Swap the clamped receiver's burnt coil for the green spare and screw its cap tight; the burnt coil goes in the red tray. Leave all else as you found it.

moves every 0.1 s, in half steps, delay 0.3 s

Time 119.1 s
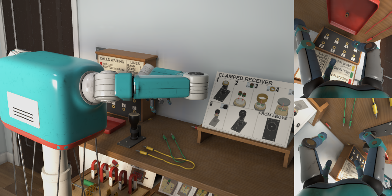C518 R515633642527576559410499543100t500443623i557500623m500557623r444500623e544587554 L427646709544575550433564462060t500537623i595500610m500463623r405500610e335596702

done
